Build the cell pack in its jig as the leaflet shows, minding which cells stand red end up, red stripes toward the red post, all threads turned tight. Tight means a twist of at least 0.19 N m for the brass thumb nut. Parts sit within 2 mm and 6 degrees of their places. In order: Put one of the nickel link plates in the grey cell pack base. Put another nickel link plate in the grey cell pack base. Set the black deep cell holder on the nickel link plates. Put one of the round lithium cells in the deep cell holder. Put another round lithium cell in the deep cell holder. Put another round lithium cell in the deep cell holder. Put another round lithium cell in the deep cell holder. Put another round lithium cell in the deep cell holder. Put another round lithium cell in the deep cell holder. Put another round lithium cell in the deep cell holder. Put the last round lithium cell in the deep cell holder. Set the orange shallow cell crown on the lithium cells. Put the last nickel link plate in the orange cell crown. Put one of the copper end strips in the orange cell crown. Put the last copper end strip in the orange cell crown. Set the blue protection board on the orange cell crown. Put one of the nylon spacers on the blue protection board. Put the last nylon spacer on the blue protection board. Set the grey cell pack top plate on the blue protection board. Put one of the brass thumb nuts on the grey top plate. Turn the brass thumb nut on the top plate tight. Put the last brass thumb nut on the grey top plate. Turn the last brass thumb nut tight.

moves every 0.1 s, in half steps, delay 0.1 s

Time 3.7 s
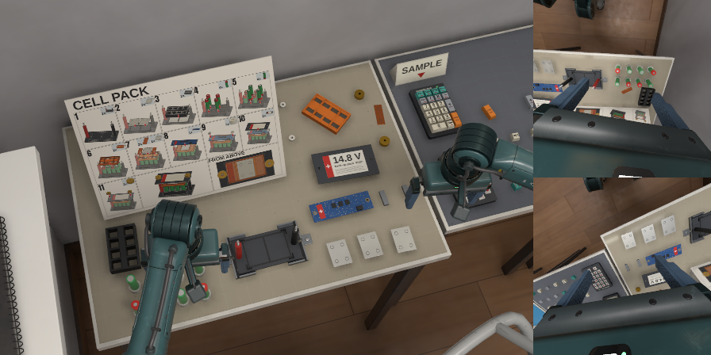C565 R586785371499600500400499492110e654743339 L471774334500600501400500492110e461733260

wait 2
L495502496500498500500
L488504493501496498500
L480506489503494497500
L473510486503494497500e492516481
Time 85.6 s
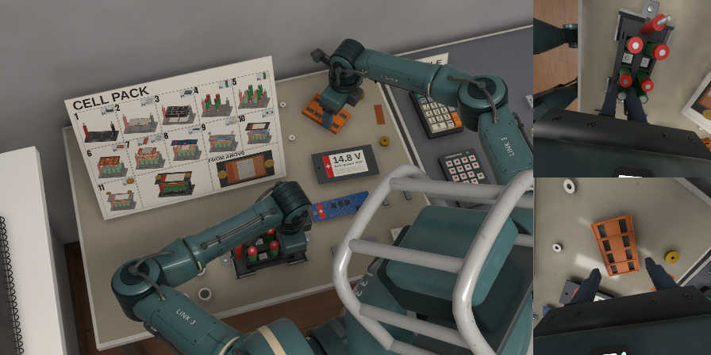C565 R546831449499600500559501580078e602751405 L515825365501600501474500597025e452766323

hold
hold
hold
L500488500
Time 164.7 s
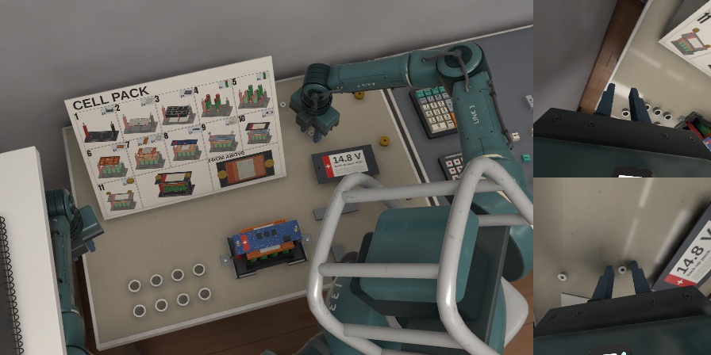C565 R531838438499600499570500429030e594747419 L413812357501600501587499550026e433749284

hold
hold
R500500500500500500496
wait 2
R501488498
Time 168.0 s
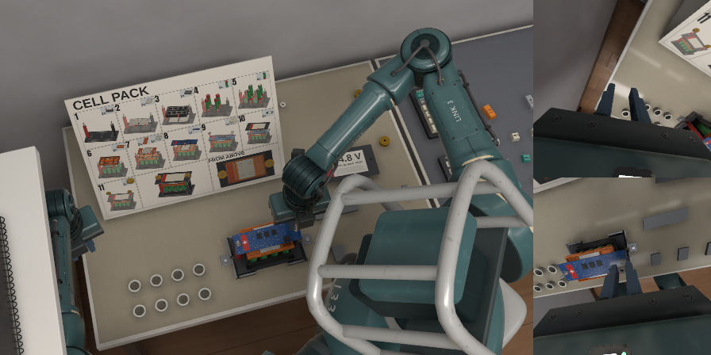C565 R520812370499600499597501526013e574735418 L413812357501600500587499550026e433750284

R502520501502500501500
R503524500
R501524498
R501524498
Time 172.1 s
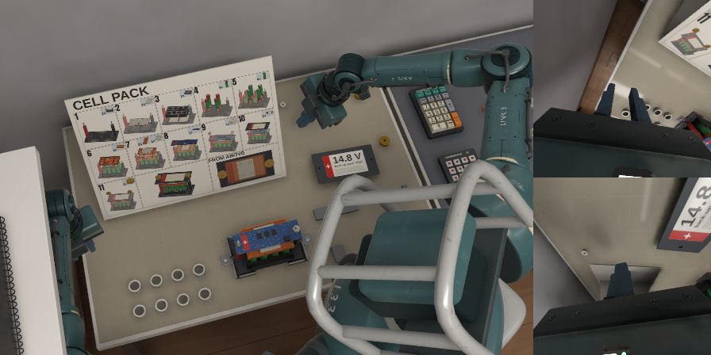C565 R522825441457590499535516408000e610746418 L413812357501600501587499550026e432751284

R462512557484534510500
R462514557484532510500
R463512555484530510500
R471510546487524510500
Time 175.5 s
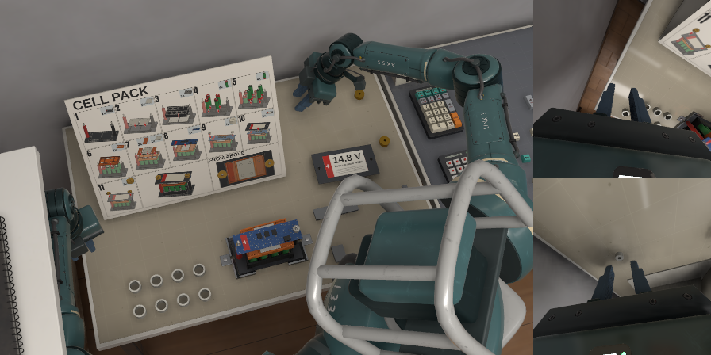C565 R524833458462593499511503401030e600752418 L413812357501600500587499550026e432750284

R507494501504488470500
R509496502504488467500
R509494502504488467500
R507494501502490468500
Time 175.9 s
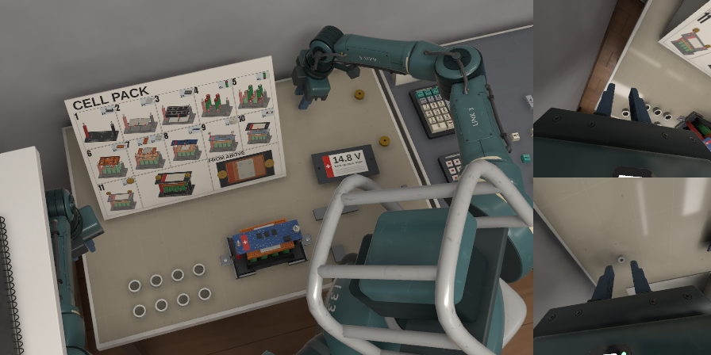C565 R525832459485599499521503402030e590748419 L413812357501600500587499550026e433750284

R507494501500492474500
R506496499500494482500
hold
hold
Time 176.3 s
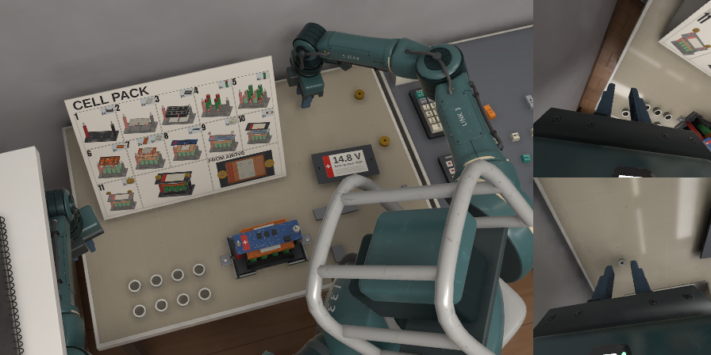C565 R526831459499600499525500403030e584747419 L413812357501600500587499550026e433750284

R500500500501500498500
hold
R498500499500500500500
hold
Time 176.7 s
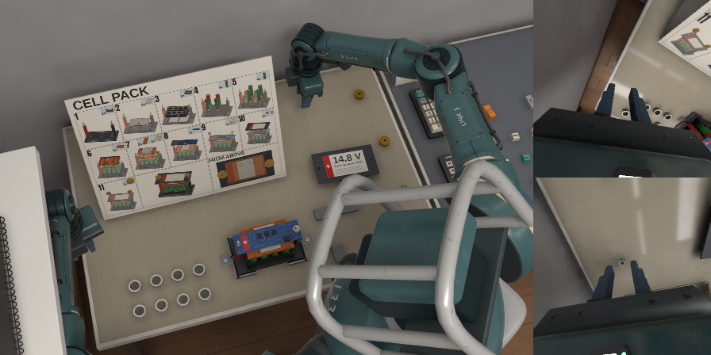C565 R526831459500600500525500403030e584747419 L413812357501600500587499550026e433750284

hold
R500508500
R499516502
R497526500
R497532500
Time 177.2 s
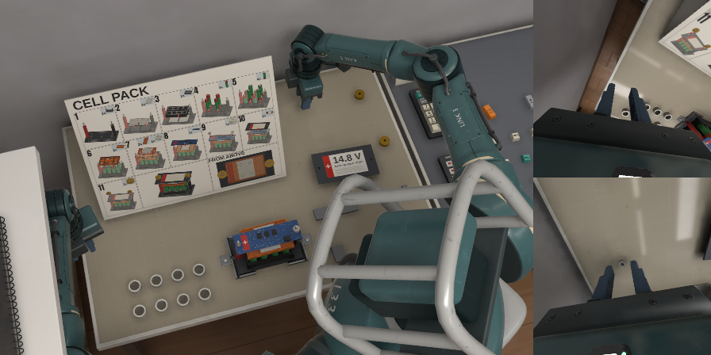C565 R526834459500600500525500403030e582749418 L413812357501600500587499550026e433750284

R500526500
R500516500
hold
R500502500
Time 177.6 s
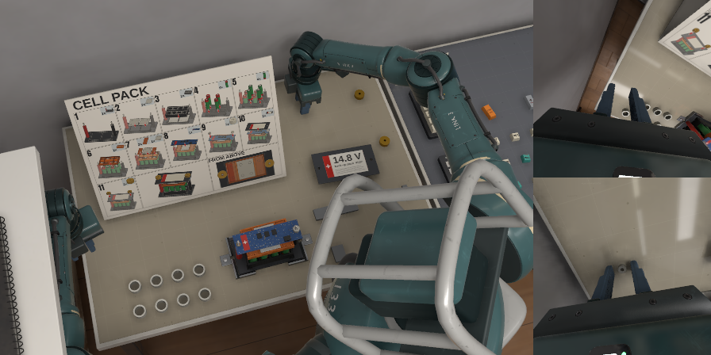C565 R526838459500600500525500403030e581752418 L413812357501600500587499550026e433750284

R500500500500500500480
hold
R500500500
hold
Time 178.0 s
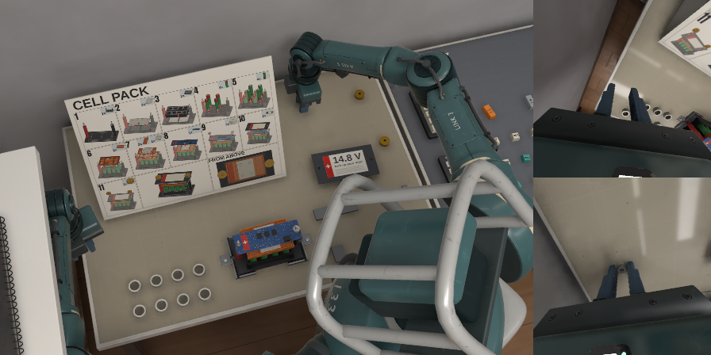C565 R526838459500600500525500403014e581752418 L413812357501600500587499550026e433750284

hold
hold
R500488500500500500496
R501472498
R503448490500494500500
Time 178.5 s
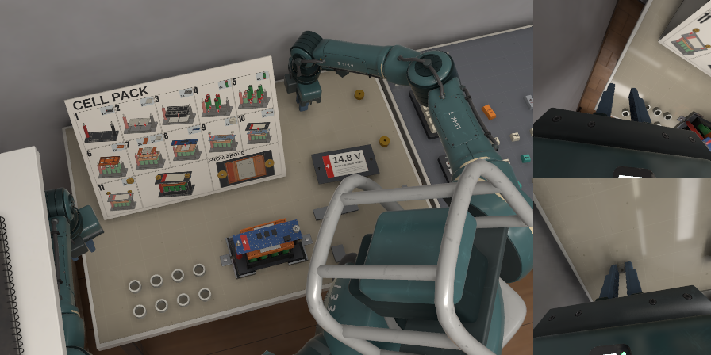C565 R526835459500600500525500403013e582750418 L413812357501600500587499550026e433750284

R506430477499486502500
R513428452499474502500
R520442428498466499500
R524462414498464499500
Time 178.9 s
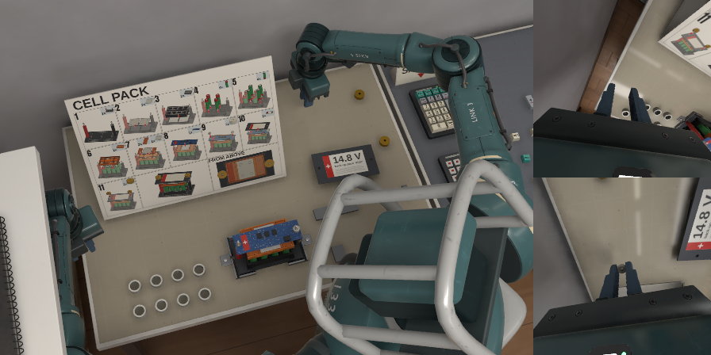C565 R529821449499600500542500409013e594741420 L413812357501600500587499550026e433750284

R524476404497462500500e555472499
R527484401497462500500
R524486401500464500500
R520488400500464500500
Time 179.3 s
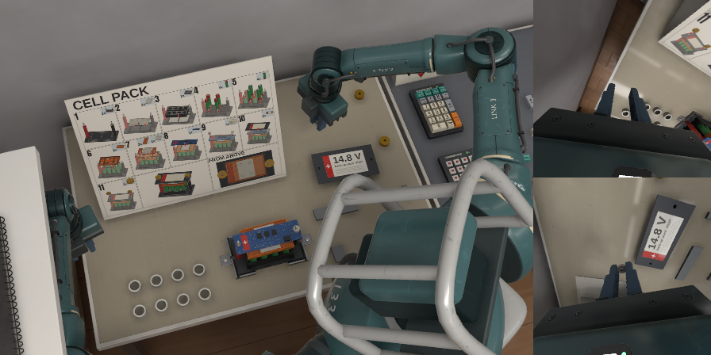C565 R535817428499600500565500424013e605736419 L413812357501600500587499550026e433750284

R512486399497462500500
R502486399497462500500
R491484400500462500500
R476484403500462500500e461488507
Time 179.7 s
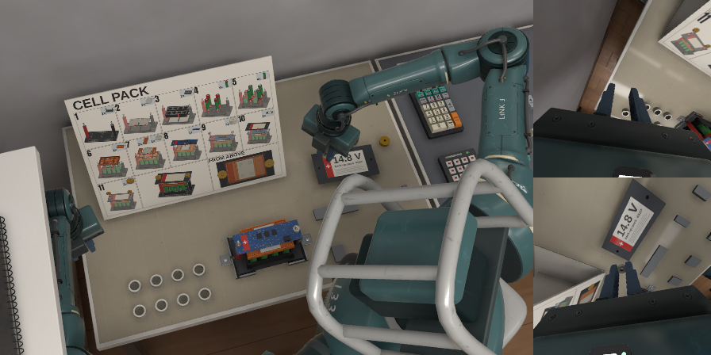C565 R536814406499600499584501446013e607735419 L413812357501600500587499550026e433750284

R462484407500464500500e437488508
R447484413500464500500e415490506
R436484420500464500500e403492501
R427486431497464500500e403492496
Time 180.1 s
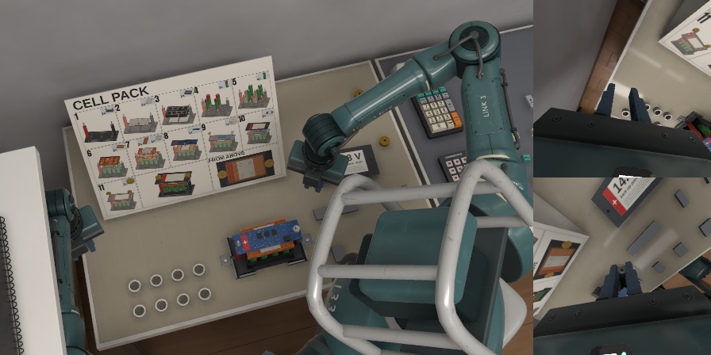C565 R525810387499600500595501470013e590732420 L413812357501600500587499550026e433750284

R421486436499462502500
R416486439499462502500
R415486443500464500500
R413486445502464501500
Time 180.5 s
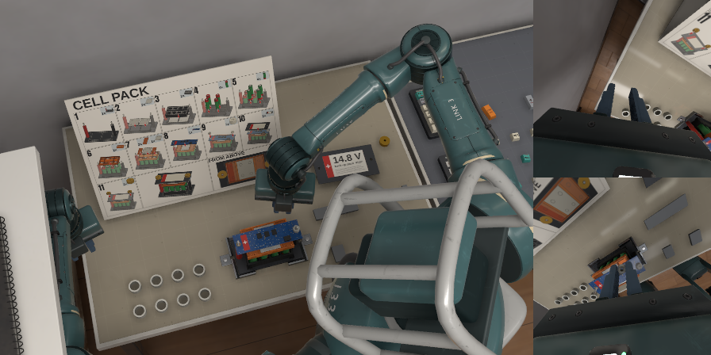C565 R508807374500600499600500498013e567732416 L413812357501600500587499550026e433750284

R416490448500464503500
R425504452500466503500
R438520460499470502500
R465530477500482500500
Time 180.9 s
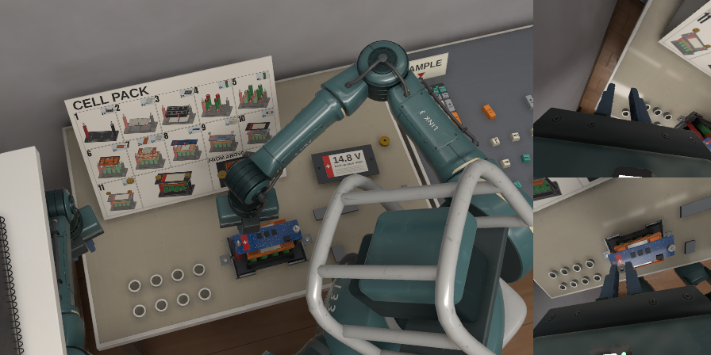C565 R492808363499600499597501523013e551734408 L413812357501600500587499550026e433750284

R486528491
R497516500
hold
hold
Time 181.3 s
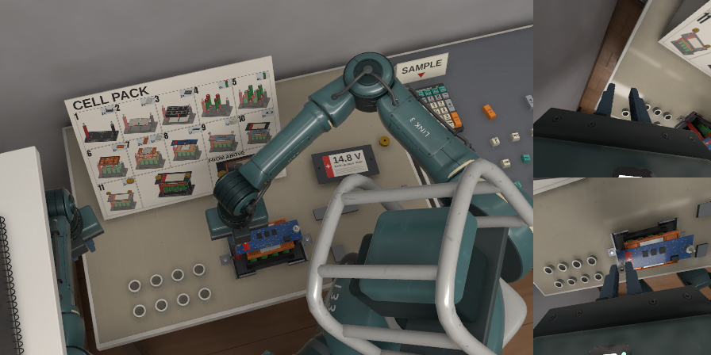C565 R490812362499600499597501526013e548737406 L413812357501600500587499550026e433750284

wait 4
R501510498
R501520496
R501524496
R501524498
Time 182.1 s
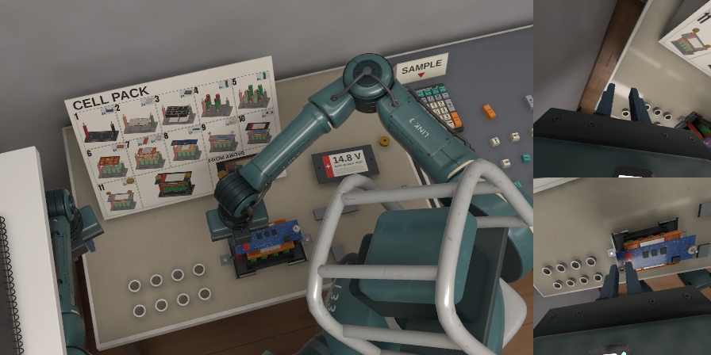C565 R490814361499600499597501526013e548739406 L413812357501600500587499550026e433750284

R502520501
R500516500
R500510500
hold
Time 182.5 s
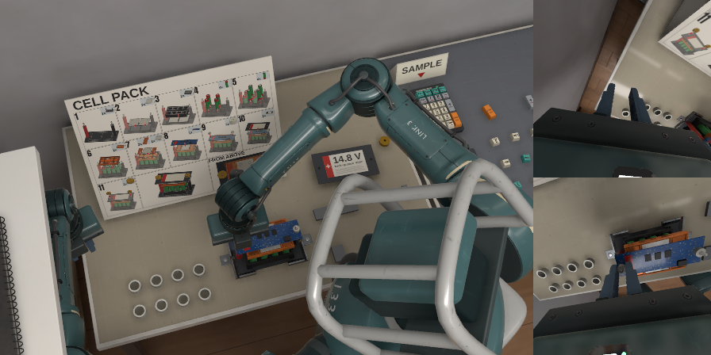C565 R490818361499600499597501526013e548741405 L413812357501600500587499550026e433750284

hold
R500500500500498500510
R500500500500498500507
hold
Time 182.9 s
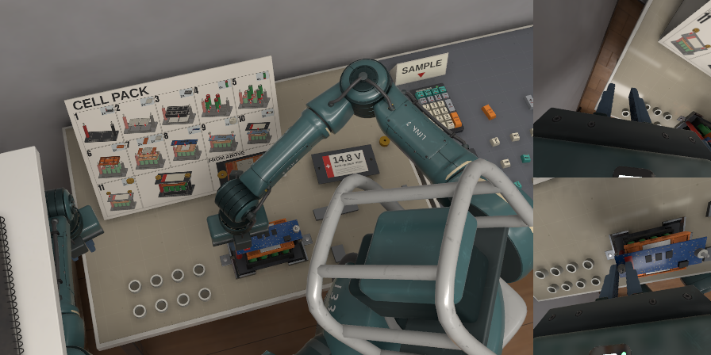C565 R490818361499600499596501526023e548741405 L413812357501600500587499550026e433750284

hold
hold
hold
R500486500
R502470504e503474505
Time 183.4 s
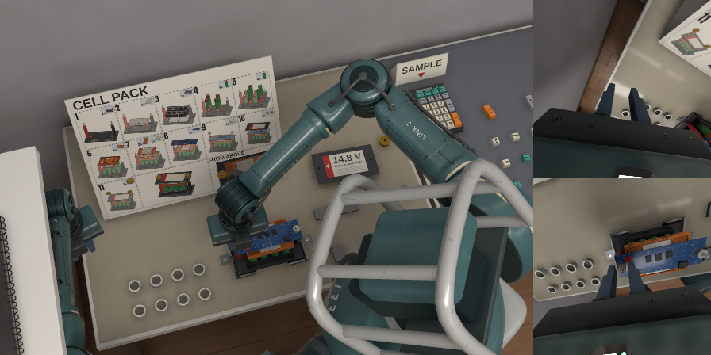C565 R490817361499600499596501526020e548740406 L413812357501600500587499550026e433750284

R510452513500490500500
R520446526500480500540
R533464542499470502540
R543494555500464500540
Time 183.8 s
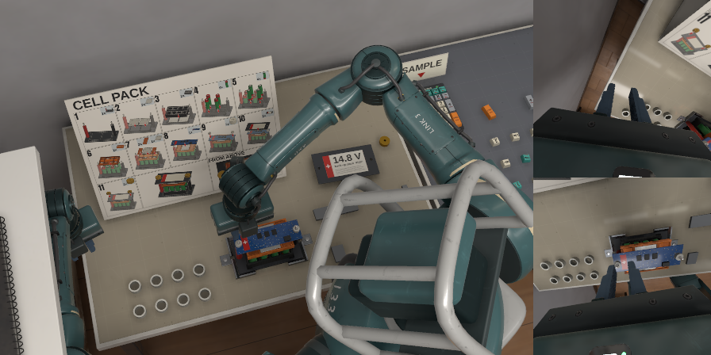C565 R494808367498600499592502539031e554733410 L413812357501600501587499550026e432750284

R549514560500460500540
R549522560498460499540
R549524560498460499540
R550522559500460500534
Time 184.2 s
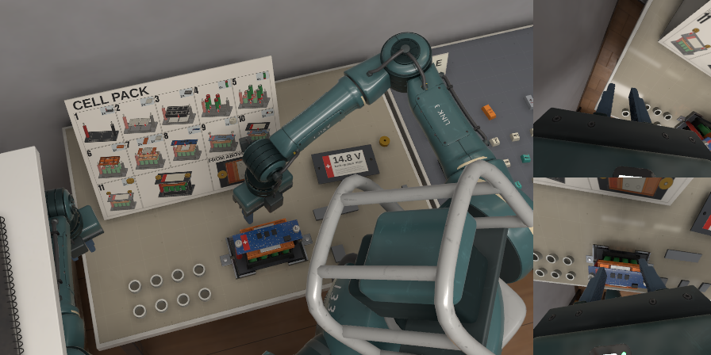C565 R504812380499600498577502564067e568735416 L413812357501600501587499550026e432750284

R554522557500460500500
R557522554500460500500
R556524551501460498500e561500511
R558524549503460500500e561500508
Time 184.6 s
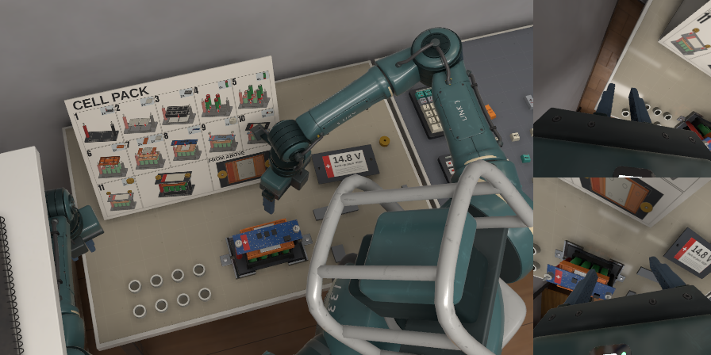C565 R516817392499600498554502584092e582736419 L413812357501600501587499550026e433750284

R559522548502460501500e567504506
R562522548500460500500e570506503
R563522546500460500500e567504500
R563522546500460500500e565502496
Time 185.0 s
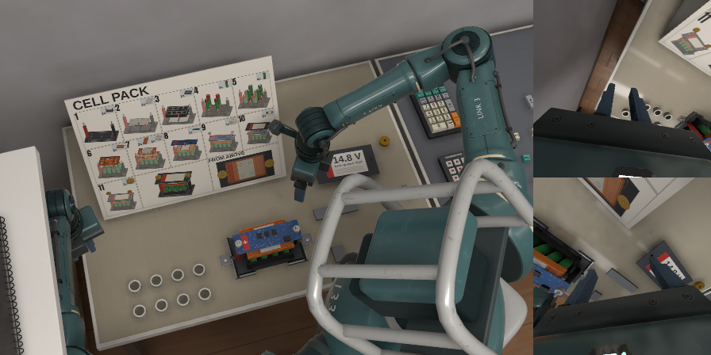C565 R529821403499600499527502596092e597737420 L413812357501600500587499550026e433750284

R564522542500460500500e562502494
R564522542500460500500
R564522542500462500500
R564522539500464500500
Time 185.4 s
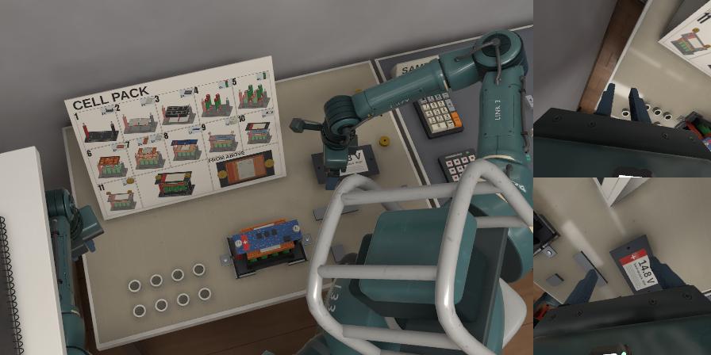C565 R543826412499600498498502600092e611738418 L413812357501600501587499550026e433750284

R549516529501470498500
R533512519501478498500
R515506510
hold
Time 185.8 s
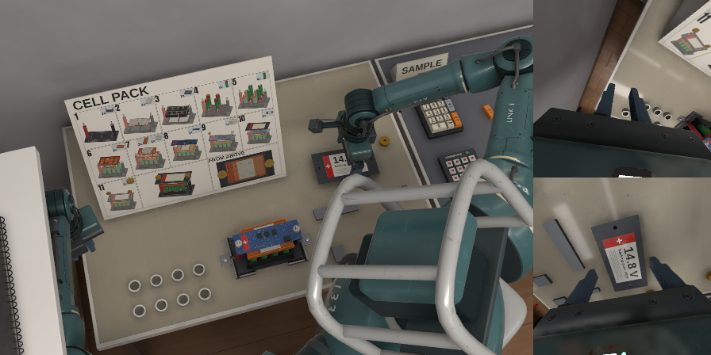C565 R551829417500600499481501598092e617738416 L413812357501600501587499550026e433750284

R500500500500500500500
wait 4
R496506502
R493514502
R493524502
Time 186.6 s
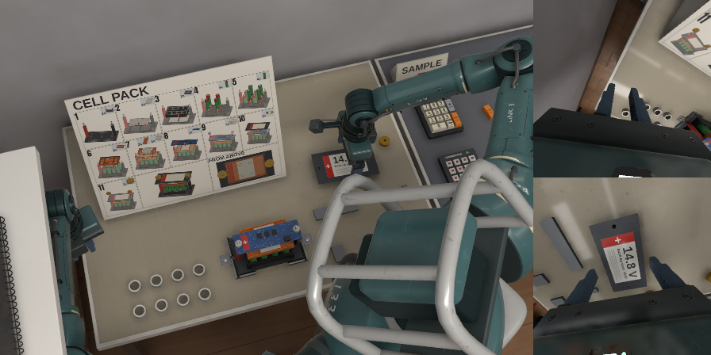C565 R550831417500600499481501598092e616739416 L413812357501600500587499550026e433750284

R496530502
R499526502
R499514502
R502506501
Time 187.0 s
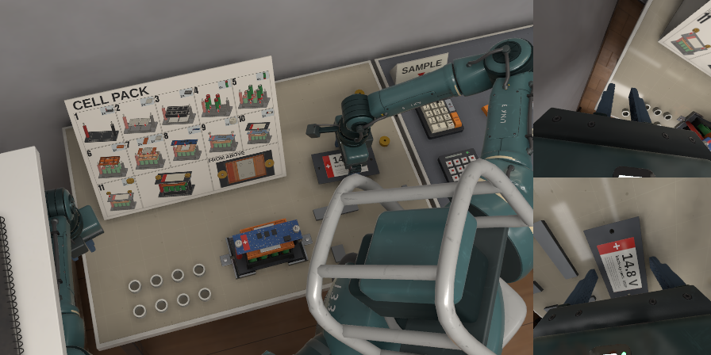C565 R550836417500600499481501598092e614741417 L413812357501600500587499550026e433750284

hold
hold
R500500500500500500478
hold
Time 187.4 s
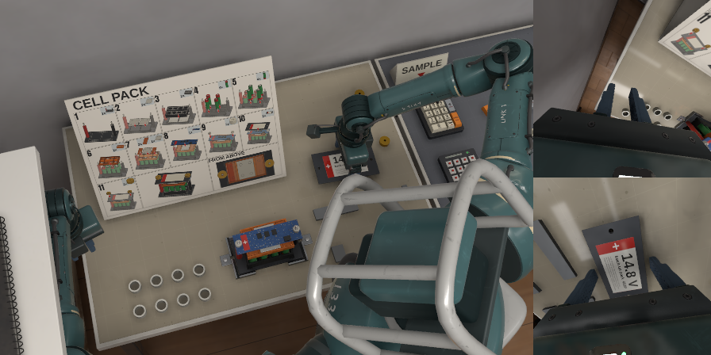C565 R550836417500600499481501598087e614741417 L413812357501600500587499550026e433750284

hold
hold
hold
hold
R498488499500500500490
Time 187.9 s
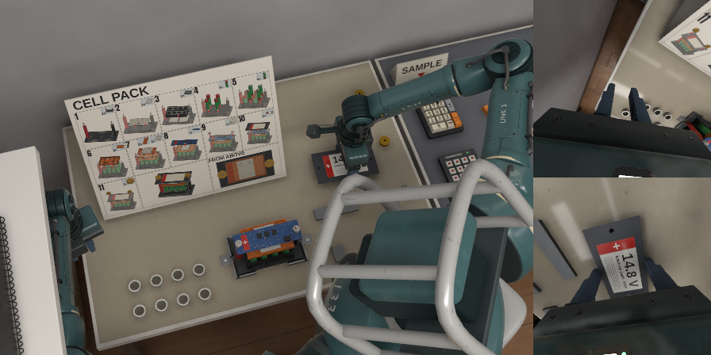C565 R550836417500600499481501598077e614741417 L413812357501600500587499550026e433750284

R497472495e503486500
R484454482e499478502
R468442466500498500500e491476505
R450444447e470480509
